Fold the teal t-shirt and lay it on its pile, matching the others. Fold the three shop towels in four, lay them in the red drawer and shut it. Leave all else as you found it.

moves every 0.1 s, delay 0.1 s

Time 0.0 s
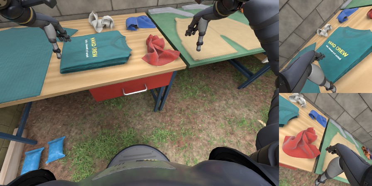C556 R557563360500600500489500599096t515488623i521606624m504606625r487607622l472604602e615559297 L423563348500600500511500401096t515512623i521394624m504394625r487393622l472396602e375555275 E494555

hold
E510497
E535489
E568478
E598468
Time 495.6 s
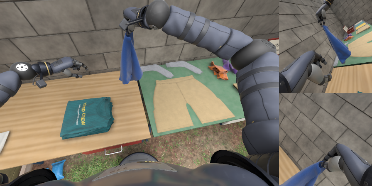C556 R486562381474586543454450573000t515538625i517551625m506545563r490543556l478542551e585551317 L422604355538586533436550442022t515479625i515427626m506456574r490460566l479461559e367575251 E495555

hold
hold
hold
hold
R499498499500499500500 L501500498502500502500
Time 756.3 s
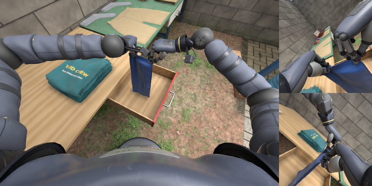C561 R515596350464593512412462530000t515538625i523548625m506549626r490543556l478542551e610584289 L492595363508595530475531408000t516458626i527450626m506450627r490457556l478458551e403551308 E500560

R499510497 L497504499
R496511490 L493507492
R494512485 L490510486e488503493
R492513483 L489512484e489503493
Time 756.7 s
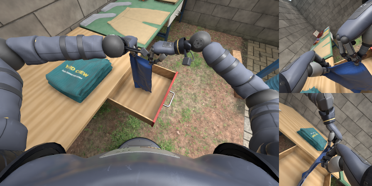C561 R515600350465593512412462531000t515538625i523548625m506549626r490543556l478542551e610586288 L492597363509595530473531409000t516458626i527450626m506449627r490457556l478458551e402552308 E500560

R492514483 L489513484
R492513484 L489512486
R493513486 L490511487
R494514486 L491512487
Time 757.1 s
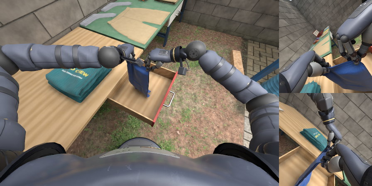C561 R511604343465593513413462531000t515538625i523548625m506549626r490543556l478542551e610588285 L488602356509595530473531409000t516458626i527450626m506450627r490457556l478458551e397555305 E500560

R494513486 L491512487
R494513486 L491512488
R494514486 L491512488
R494514487 L491512488
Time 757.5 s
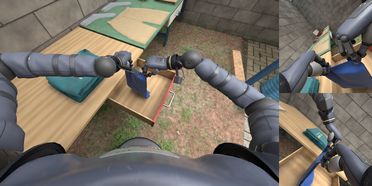C561 R508610338465593513413462531000t515538625i523548625m506549626r490543556l478542551e610591283 L485608350509595530474531409000t516458626i527450626m506450627r490457556l478458551e394558302 E500560

R494514487 L492513488
R494515487499500499500 L492514489
R494515487 L492514489e493505493
R494514487 L491513489
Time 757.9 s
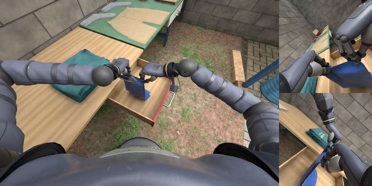C561 R505616332465593512412463531000t515538625i523548625m506549626r490543556l478542551e610594280 L482614345509595530473531409000t516458626i527450626m506450627r490457556l478458551e391562299 E500560

R494514487 L492513489
R494515487 L492514489
R494515488499501498500 L492514489
R495515488 L492514489
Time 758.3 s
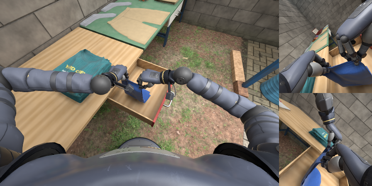C561 R502622327465593512412463531000t515538625i523549625m506549626r490543556l478542551e609598278 L479620340509595530474531409000t516458626i527450626m506449627r490457556l478458551e389566296 E500560

R495515488 L492514489499500501500
R494515487499500498500 L492513489498500501500
R494515487 L492514489e493503493
R495515488 L492514490499500500500
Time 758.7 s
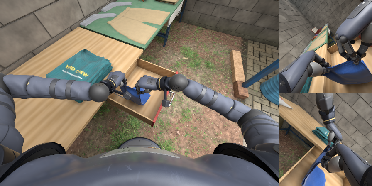C561 R499628322467594511412465531000t515538625i523549625m506549626r490543556l478542551e607601275 L476626335508596528473530408000t516458626i527450626m506449627r490457556l478458551e386569292 E500560

R495514489500500498500 L493512491499500501500
R496513490499500498500 L493511492499500501500
R497510492 L494508494
R499507495 L496505496499500500500
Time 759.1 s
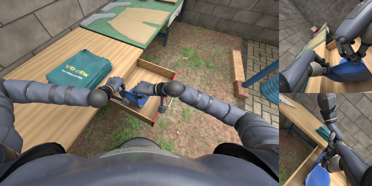C561 R496633318469594511411467531000t515538625i523549625m506550626r490543556l478542551e605605273 L474632330508596527473528408000t516458626i527450626m506449627r490457556l478458551e385571290 E500560

R500504497
L498501500
hold
hold
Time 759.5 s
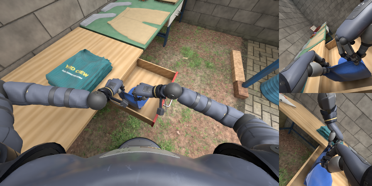C561 R496635317469594511411467531000t515538625i523549625m506550626r490543556l478542551e604606272 L473633329508596526473527408000t516458626i527450626m506449627r490457556l478458551e384572289 E500560

hold
hold
R503497502 L500495504
R505492505 L502490507501500500500
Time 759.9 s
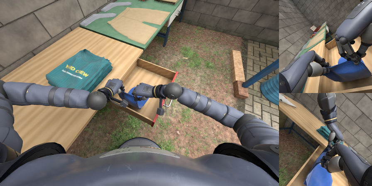C561 R496635317469594511411467531000t515538625i523549625m506550626r490543556l478542551e604606272 L473633329508596526473527408000t516458626i527450626m506449627r490457556l478458551e384572289 E500560

R507487508500500500500 L504485510
R508484511500500501500 L505482512502500500500
R509482512 L506481513e504488509
R509482512500501501500 L506480514501500500500e504487509
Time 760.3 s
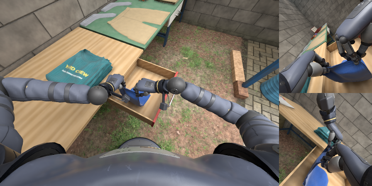C561 R498629321467594511411466531000t515538625i523549625m506549626r490543556l478542551e606603275 L475627333508596528473529408000t516458626i527450626m506449627r490457556l478458551e385570291 E500560

R509482512 L506480514501500499500e505488508
R508482512 L506480513502500499500
R508481512500500500500 L506479514501500500500
R509481513 L506479514
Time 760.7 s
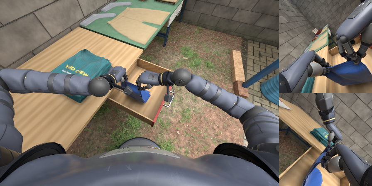C561 R501620326466593512412464531000t515538625i523549625m506549626r490543556l478542551e608598278 L479619339509595529473531409000t516458626i527450626m506449627r490457556l478458551e388565295 E500560

R509482513500500500500 L506480513
R509482512 L506480514
R508481512500501501500 L506479514
R508482513 L506480514e505486507
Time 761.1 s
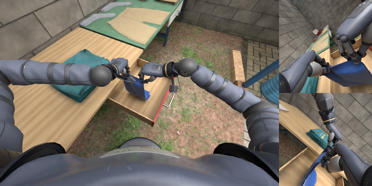C561 R504612332465593512412463531000t515538625i523549625m506550626r490543556l478542551e610594281 L482610344509595529473530409000t516458626i527450626m506449627r490457556l478458551e390561298 E500560

R509483513 L506481514e506486507
R510483514 L507481515e507487507
R510483515 L508481516e507488507
R510483516 L508481517e508490507
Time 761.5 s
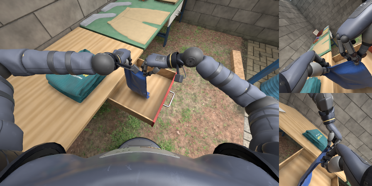C561 R508605338465593512413463531000t515538625i523549625m506549626r490543556l478542551e610590284 L485603350509595529473530409000t516458626i527450626m506449627r490457556l478458551e394556302 E500560

R510483516 L508481517e509490507
R511484516 L508482518e510490507
R511487517 L509486518e509490507
R511492517 L509490518
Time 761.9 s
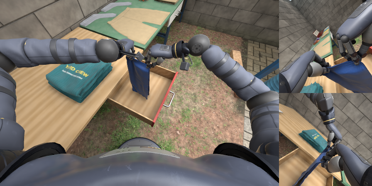C561 R512597345465593512413463531000t515538625i523549625m506550626r490543556l478542551e610586287 L489596358509595529473530409000t516458626i527450626m506449627r490457556l478458551e398551305 E500560

R512496518 L509493520
R512499519 L509496520
R512500519 L510498520
R512501519 L510500521
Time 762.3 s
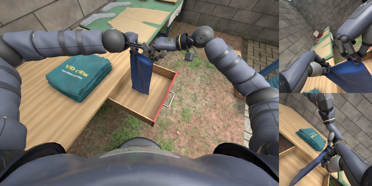C561 R516595353465593512413462531000t515538625i523549625m506550626r490543556l478542551e609584289 L494593366509595529473530409000t516458626i527450626m506449627r490457556l478458551e403549308 E500560

R513501520 L510500521
R513501521e497495506 L510499521e514498507
R513502521 L510499522e515496507
R513502521 L510500522
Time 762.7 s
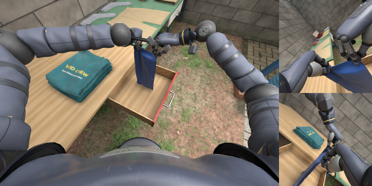C561 R521595362465593512413463531000t515538625i523549625m506549626r490543556l478542551e607583292 L499594375509595529473530408000t516458626i527450626m506449627r490457556l478458551e410550312 E500560

R513502519 L510500520
R511502517 L509500518
R509502513 L506500514
R506501509 L503500510
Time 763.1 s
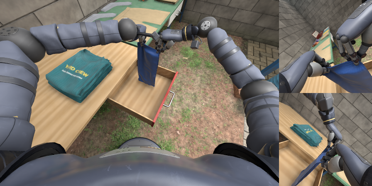C561 R526596370464593512413462531000t515538625i523549625m506549626r490543556l478542551e604582294 L503594383509595529473530408000t516458626i527450626m506449627r490457556l478458551e417550314 E500560

R504501504 L501499506
R502501501
hold
hold
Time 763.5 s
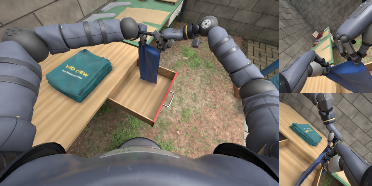C561 R527596372465593512413463531000t515538625i523549625m506549626r490543556l478542551e604582295 L504594384509595529473530409000t516458626i527450626m506449627r490457556l478458551e419550315 E500560

hold
hold
hold
hold
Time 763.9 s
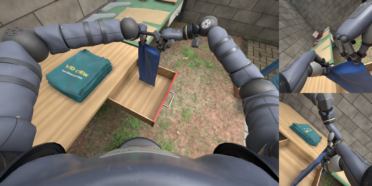C561 R527596372465593512413463531000t515538625i523549625m506549626r490543556l478542551e604582296 L504594384509595529473530409000t516458626i527450626m506449627r490457556l478458551e419550315 E500560

hold
hold
hold
hold
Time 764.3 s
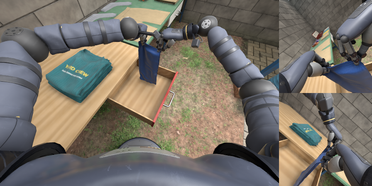C561 R527596372465593512413463531000t515538625i523549625m506549626r490543556l478542551e604582296 L504594384509595529473530409000t516458626i527450626m506449627r490457556l478458551e419550315 E500560

hold
hold
hold
hold
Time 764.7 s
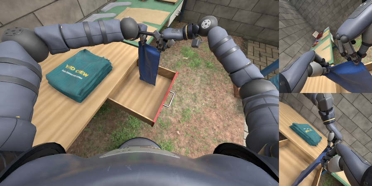C561 R527596372465593512413463531000t515538625i523549625m506549626r490543556l478542551e604582296 L504594384509595529473530409000t516458626i527450626m506449627r490457556l478458551e419550315 E500560

hold
hold
hold
hold
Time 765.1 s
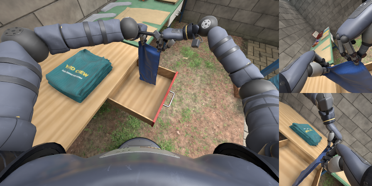C561 R527596372465593512413463531000t515538625i523549625m506549626r490543556l478542551e604582296 L504594384509595529473530409000t516458626i527450626m506449627r490457556l478458551e419550315 E500560

hold
hold
hold
hold
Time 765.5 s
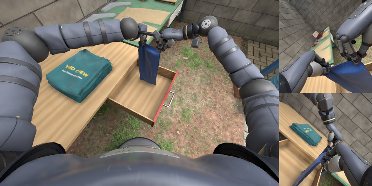C561 R527596372465593512413463531000t515538625i523549625m506549626r490543556l478542551e604582296 L504594384509595529473530409000t516458626i527450626m506449627r490457556l478458551e419550315 E500560

hold
hold
hold
hold
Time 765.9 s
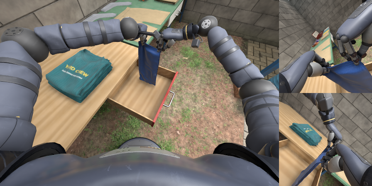C561 R527596372465593512413463531000t515538625i523549625m506549626r490543556l478542551e604582296 L504594384509595529473530409000t516458626i527450626m506449627r490457556l478458551e419550315 E500560

hold
hold
R500503497 L497501498
R498506494 L495504495
R496509491 L493506492
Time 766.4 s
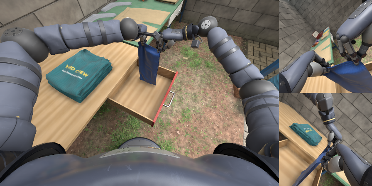C561 R527597371465593512413463531000t515538625i523549625m506549626r490543556l478542551e604582295 L504595384509595529473530409000t516458626i527450626m506449627r490457556l478458551e419550315 E500560

R494509488 L491506489
R493507486 L490505487
R493505484 L490503486
R493504484 L490502485e487498495
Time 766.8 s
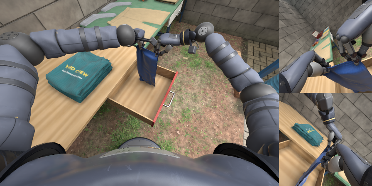C561 R523600366465593512413463531000t515538625i523549625m506549626r490543556l478542551e605584293 L501598378509595529473531409000t516458626i527450626m506449627r490457556l478458551e415552314 E500560

R493504484 L489501485
R492504483 L489501485
R492503483 L489502485
R492504484 L489502485
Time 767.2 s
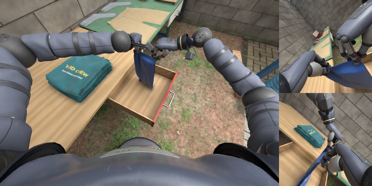C561 R520601359465593513413463531000t515538625i523549625m506549626r490543556l478542551e607586290 L497599372509595529473531409000t516458626i527450626m506449627r490457556l478458551e409553311 E500560

R492505484 L490503485
R493505484 L490503485
R493505484 L490503486
R492505484 L489504486e487499493
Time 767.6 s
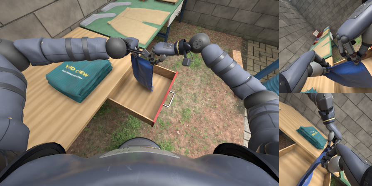C561 R516603353465593513413463531000t515538625i523549625m506550626r490543556l478542551e609587288 L493600365509595529473531409000t516458626i527450626m506449627r490457556l478458551e404554309 E500560

R492506484 L489504485
R493506484e504500495 L490504486
R493507484e504500495 L491505486
R493508485 L490506486
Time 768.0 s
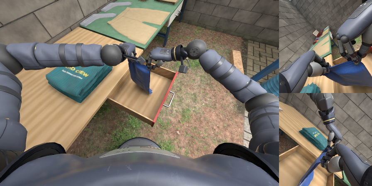C561 R512605346465593513413463531000t515538625i523549625m506549626r490543556l478542551e610588286 L490603358509595529473531409000t516458626i527450626m506449627r490457556l478458551e400555306 E500560

R493508486 L490507486
R494507487 L491507488
R495507488 L493506490
R497507491 L494505493
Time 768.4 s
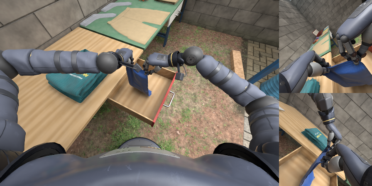C561 R509608340465593512413463531000t515538625i523549625m506549626r490543556l478542551e610590284 L487606353509595529473531409000t516458626i527450626m506449627r490457556l478458551e396557303 E500560

R498505494 L495503495
hold
L498500500
R501501499
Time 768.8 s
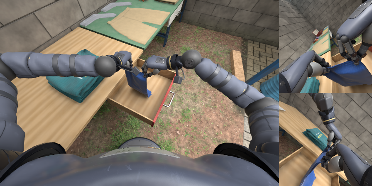C561 R508609338465593512413463531000t515538625i523549625m506549626r490543556l478542551e610591283 L485607351509595529473531409000t516458626i527450626m506449627r490457556l478458551e394558302 E500560

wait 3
R500504497 L497502498
R499507494 L496505496
R497510491 L494508493
R495512489 L493510490
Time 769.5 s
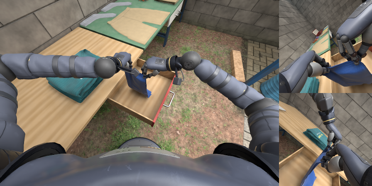C561 R507610337465593512413463531000t515538625i523549625m506550626r490543556l478542551e610591282 L485609350509595529473530409000t516458626i527450626m506449627r490457556l478458551e394559301 E500560

R494513488 L492511489
R495513488 L492512490e493503494
R495513488 L492512490
R495514488 L493512490
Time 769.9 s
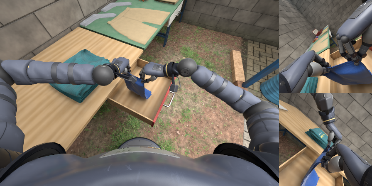C561 R505615333465593513413463531000t515538625i523549625m506549626r490543556l478542551e610594280 L482614345509595529473531409000t516458626i527450626m506449627r490457556l478458551e392562299 E500560

R495513489 L492512489
R494513489499500499500 L492512490
R494513488 L492512490
R495514488500500499500 L493513490
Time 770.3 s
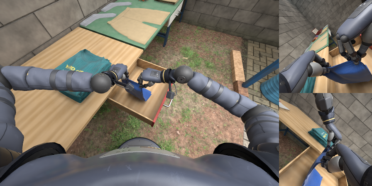C561 R502621328465593512412463531000t515538625i523549625m506549626r490543556l478542551e609597278 L480619340509595529473531409000t516458626i527450626m506449627r490457556l478458551e389565296 E500560

R495514488 L493513490
R495513489499500498500 L492512490
R495514489 L492512490
R495514489 L493513490499500501500
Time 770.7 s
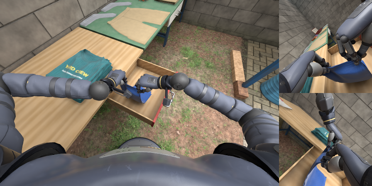C561 R499626323466593512412464531000t515538625i523549625m506550626r490543556l478542551e607600276 L477624336509595529473531409000t516458626i527450626m506449627r490457556l478458551e387568293 E500560

R495514489499501498500 L493513491e496503495
R495514489 L493513491499500500500e495502494
R496513490499500498500 L493511492498500500500
R496511491 L494510493
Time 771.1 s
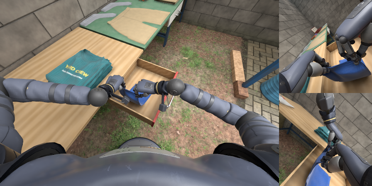C561 R497632319468594511411466531000t515538625i523549625m506550626r490543556l478542551e606604273 L474630331508596528473529408000t516458626i527450626m506449627r490457556l478458551e385571290 E500560

R498509493 L495508495
R499507495 L496505496
R500504497 L498502498
hold
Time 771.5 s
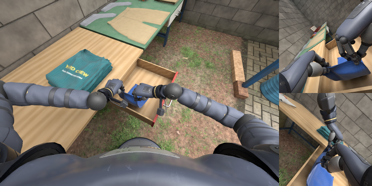C561 R495636316468594511411467531000t515538625i523549625m506550626r490543556l478542551e604606272 L473634329508596527473528408000t516458626i527450626m506449627r490457556l478458551e384572288 E500560

hold
hold
hold
R501505499 L499503501499500501500
R502509499499501498500 L499508502498500501500
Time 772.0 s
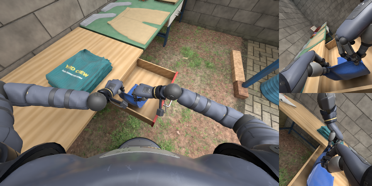C561 R495636316469594511411467531000t515538625i523549625m506549626r490543556l478542551e604606272 L473634329508596527473528408000t516458626i527450626m506449627r490457556l478458551e384573288 E500560

R502513500 L499512503497500501500
R502515501499500498500 L500514504497500501500
R502515501 L501514506497501501500
R503515502 L502513507497501501500
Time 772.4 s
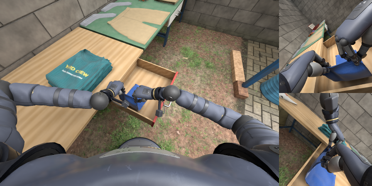C561 R496641317470595510410469531000t515538625i523549625m506549626r490543556l478542551e604607271 L473640329507597522473523407000t516458626i527450626m506449627r490457556l478458551e386574289 E500560

R504513505500500499500 L503511509497500501500
R506512508499500498500 L505510511497500501500e509499510
R507511510499499498500 L506510513498501501500e510498511
R508511511 L507509514498501501500
